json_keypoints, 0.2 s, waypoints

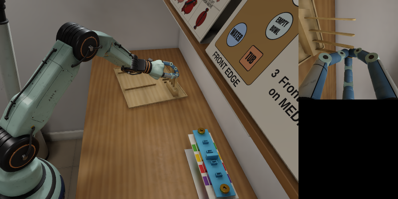R 575 460 135, 91 16 -38, 41 -43 80, 1, tips 0 -6 147, 7 4 146, -9 6 147. Base. Camera 320 -516 756, 10 78 -62, 99 -12 0
{"arm": {"points": [466.2, 441.1, 180.5, 571.3, 464.8, 126.6, 579.7, 455.8, 143.2], "thumb": [0.0, -6.4, 146.6], "index": [6.8, 3.9, 146.1], "middle": [-9.1, 5.7, 146.7]}, "base": [0.0, 0.0, 0.000]}

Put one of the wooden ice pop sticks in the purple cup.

{"arm": {"points": [466.2, 441.1, 180.5, 571.4, 464.7, 126.9, 579.6, 456.0, 142.9], "thumb": [0.0, 2.6, 141.6], "index": [-3.8, -1.8, 139.7], "middle": [2.3, -2.0, 140.0]}, "base": [0.0, 0.1, 0.000]}
